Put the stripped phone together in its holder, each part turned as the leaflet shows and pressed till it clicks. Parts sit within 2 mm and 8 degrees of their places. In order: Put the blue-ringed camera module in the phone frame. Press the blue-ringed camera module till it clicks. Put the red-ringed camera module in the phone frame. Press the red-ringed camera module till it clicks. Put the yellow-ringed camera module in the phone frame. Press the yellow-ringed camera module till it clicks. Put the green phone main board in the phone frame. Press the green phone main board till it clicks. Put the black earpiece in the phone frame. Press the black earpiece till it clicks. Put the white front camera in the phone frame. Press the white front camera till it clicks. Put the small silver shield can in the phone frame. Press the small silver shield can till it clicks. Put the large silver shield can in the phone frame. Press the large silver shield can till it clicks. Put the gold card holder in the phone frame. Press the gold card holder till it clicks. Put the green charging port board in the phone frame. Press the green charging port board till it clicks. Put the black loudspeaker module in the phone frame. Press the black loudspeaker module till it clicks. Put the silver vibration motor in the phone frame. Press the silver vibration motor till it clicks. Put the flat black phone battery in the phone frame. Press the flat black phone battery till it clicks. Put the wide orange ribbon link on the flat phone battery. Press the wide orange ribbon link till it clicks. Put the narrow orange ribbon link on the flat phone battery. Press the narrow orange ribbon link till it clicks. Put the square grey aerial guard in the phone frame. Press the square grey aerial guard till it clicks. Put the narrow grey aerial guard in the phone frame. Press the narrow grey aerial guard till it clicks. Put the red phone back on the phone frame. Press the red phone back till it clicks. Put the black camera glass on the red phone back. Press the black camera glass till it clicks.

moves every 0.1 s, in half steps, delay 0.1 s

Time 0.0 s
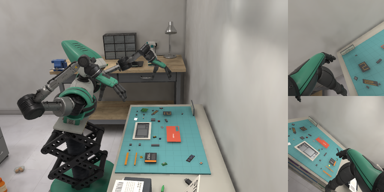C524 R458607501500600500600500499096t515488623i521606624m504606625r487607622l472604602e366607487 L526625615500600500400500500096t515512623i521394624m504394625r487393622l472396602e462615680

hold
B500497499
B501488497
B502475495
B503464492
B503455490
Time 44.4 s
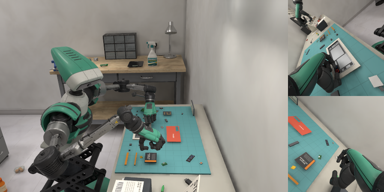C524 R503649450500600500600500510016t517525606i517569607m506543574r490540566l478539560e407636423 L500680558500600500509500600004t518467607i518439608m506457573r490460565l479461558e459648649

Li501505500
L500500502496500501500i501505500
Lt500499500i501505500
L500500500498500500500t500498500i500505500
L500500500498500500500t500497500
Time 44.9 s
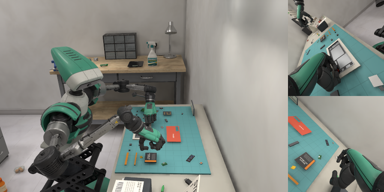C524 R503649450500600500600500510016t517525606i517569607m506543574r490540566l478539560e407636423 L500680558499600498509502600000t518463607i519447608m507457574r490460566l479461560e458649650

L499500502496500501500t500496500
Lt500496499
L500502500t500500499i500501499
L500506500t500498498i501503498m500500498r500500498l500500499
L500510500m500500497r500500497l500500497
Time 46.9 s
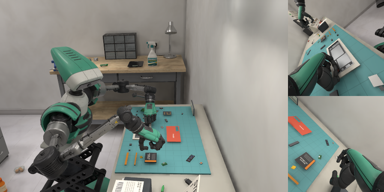C524 R503649450500600500600500510016t517525606i517569607m506543574r490540566l478539560e407636422 L500681558500600496509504600000t517460606i521451607m507455563r490457556l478458551e458650650

L498484500
L500480500
L500486500
hold
hold
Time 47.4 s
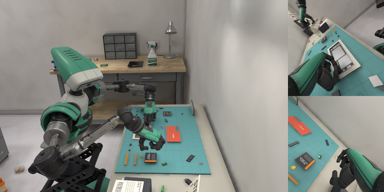C524 R503649450500600500600500510016t517525606i517569607m506543574r490540566l478539560e407636422 L500678559500600496509504600000t517460606i521451607m507455563r490457556l478458551e458649650

hold
L501492487502494501500t501496498i499503498m500500501r500501501
L506486474504488501500t501502501i499497500m500501505r500502503l501501503
L510486456504482499500t500509501i498488501m500499507r500501505l501502507
L516490445506478499500t500512502i499485501m500501509r500501506l500502505
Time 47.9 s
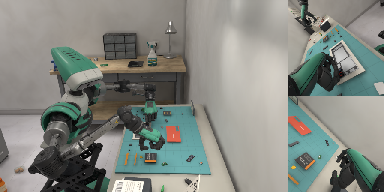C524 R503649450500600500600500510016t517525606i517569607m506543574r490540566l478539560e407636422 L502676553499600498501502600000t518463606i520446607m507455567r490458559l479460554e461648646

L516494437506474501500i498488500m500501507e532480453
L517496432506470501500t500504500i498495500l500500502
L517498432508470500500t500500499r500500502
L517500434508472500500r500500502
L516502439506474501500r500500502l501500501
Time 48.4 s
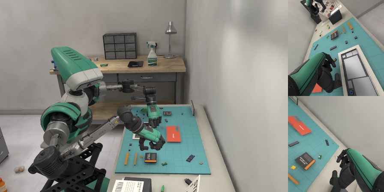C524 R503649450500600500600500510016t517525606i517569607m506543574r490540566l478539560e407636422 L506676536498600505475494597011t517471607i518435608m507456574r490459564l478460558e470643631

L516506445504476501500
L512508456504480499500r500501501
L507510470502486500500r500501501
L504510483502492500500
L503510493500496500500
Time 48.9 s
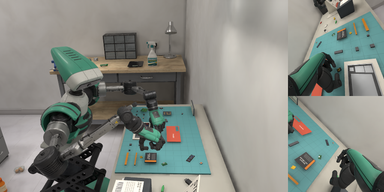C524 R503649450500600500600500510016t517525606i517569607m506543574r490540566l478539560e407636422 L509678525495600509460490591010t517471607i518435608m507456574r490460566l479461559e473642621

hold
hold
hold
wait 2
L500510498500498500500
L501518496501496498500
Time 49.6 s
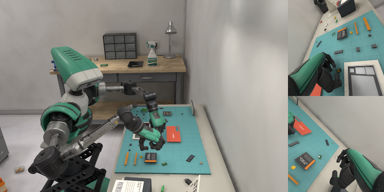C524 R503649450500600500600500510016t517525606i517569607m506543574r490540566l478539560e407636422 L510679525496600508459491591010t517471607i518435608m507456574r490460566l479461559e473643621

L501518496
L500514498
L500510500
hold
hold
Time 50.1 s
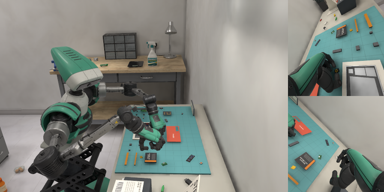C524 R503649450500600500600500510016t517525606i517569607m506543574r490540566l478539560e407636422 L510683525496600509458491590010t517471607i518435608m507456574r490460566l479461559e473644620

Lt500497500i500503500
Lt500495500i500505500
Li501505500
Li501505500
Li501505500
L498500500t500499500i500505500
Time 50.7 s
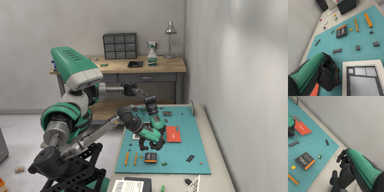C524 R503649450500600500600500510016t517525606i517569607m506543574r490540566l478539560e407636422 L510683525496600509458491590002t517466607i519442608m507456574r490460566l479461559e473644620

Lt500498500i500505500
Lt500501499i500501499
Lt501498498i501503498m500500499r500500499l500500499
Lt501495497i501505497m500500497r500500497l500500497
Lt501494497i501505497
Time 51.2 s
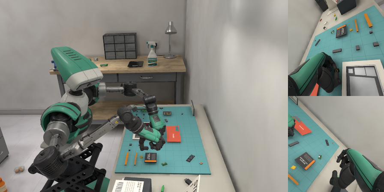C524 R503649450500600500600500510016t517525606i517569607m506543574r490540566l478539560e407636422 L510683525496600509458491590002t518466606i519444608m507456573r490460565l479461558e473644621

L500500500t500493497i501506497m500500497r500500497
Lm500500497r500500497l501499498
Lm500500497l501499498
Lm500500497r500500497l501499498
Lm500500497l500500498
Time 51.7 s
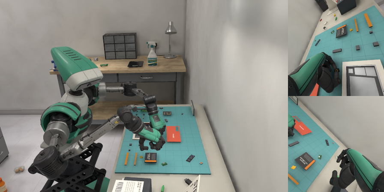C524 R503649450500600500600500510016t517525606i517569607m506543574r490540566l478539560e407636422 L510683525496600509458491590001t518466606i519443608m507456568r490460560l479459554e473644621

L500494500m500500497r500499497l500500498
L500484502500498500500e500486502
L496474509500490500500m500500497r500499498l500499498
L492468518498480500500
L487470532498464500500
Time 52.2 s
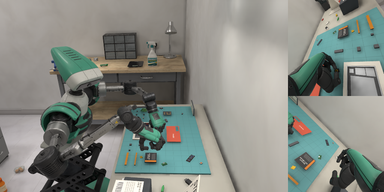C524 R503649450500600500600500510016t517525606i517569607m506543574r490540566l478539560e407635423 L509678526496600508451491587001t517466607i519443608m507456563r490459557l478459551e472641623

L483478543500452500500m500499499r500499499
L479488550500444500500
L478494553500440500500
L480498554502438500500r499498499e489484531
L479500552502440501500e491484525
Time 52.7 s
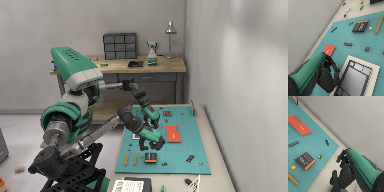C524 R503649450500600500600500510016t517525606i517569607m506543574r490540566l478539560e407636423 L504675540493600504414492550002t517466607i519443608m507455562r490458556l478459551e469638633

L480504548500444502500e492490518
L482506543500450502500
L486508534502460500500
L490512525502472500500
L495512514502484501500
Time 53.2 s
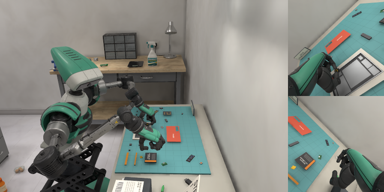C524 R503649450500600500600500510016t517525606i517569607m506543574r490540566l478539560e407635423 L499677550492600501401492511002t517466607i519443608m507455562r490457556l478458551e467637637

L497510507
L499506502
hold
L500500500
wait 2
L500500500500498500500
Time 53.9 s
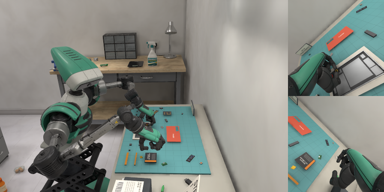C524 R503649450500600500600500510016t517525606i517569607m506543574r490540566l478539560e407635422 L499678551491600501401491508002t517466607i519443608m507455562r490457556l478458551e467637637

L500502500500492500500
L500506500500488502500
L500508500500492502500
L498508500
hold
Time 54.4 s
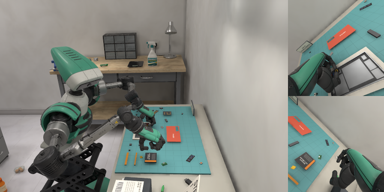C524 R503649450500600500600500510016t517525606i517569607m506543574r490540566l478539560e407635422 L499680551490600501400490502002t517466607i519443608m507455562r490457556l478458551e468638636

hold
hold
Lt501497498i501503498
Lt500499500i500501500
Lt500501500i500499500
Lt500502500i500498500
